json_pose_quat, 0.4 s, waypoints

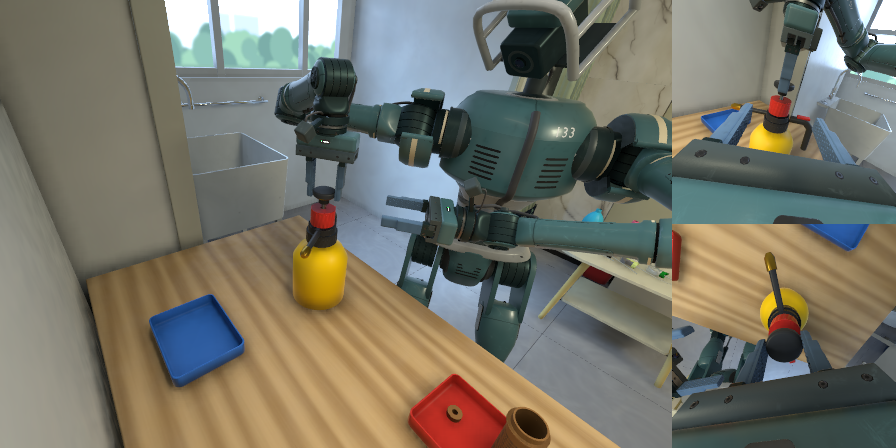R 301 -357 273, 2 -1 -100, 9 -100 1, 46. L 284 -223 255, 9 -100 1, -100 -9 0, 84. Base. Camera 851 -161 534, -83 -25 -50, -33 94 7
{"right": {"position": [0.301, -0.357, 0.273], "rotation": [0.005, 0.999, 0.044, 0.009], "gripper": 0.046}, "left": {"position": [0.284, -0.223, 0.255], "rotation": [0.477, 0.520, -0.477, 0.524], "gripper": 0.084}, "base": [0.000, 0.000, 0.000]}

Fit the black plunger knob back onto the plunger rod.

{"right": {"position": [0.302, -0.359, 0.270], "rotation": [0.004, 0.999, 0.044, 0.002], "gripper": 0.036}, "left": {"position": [0.286, -0.225, 0.254], "rotation": [0.477, 0.521, -0.477, 0.523]}}
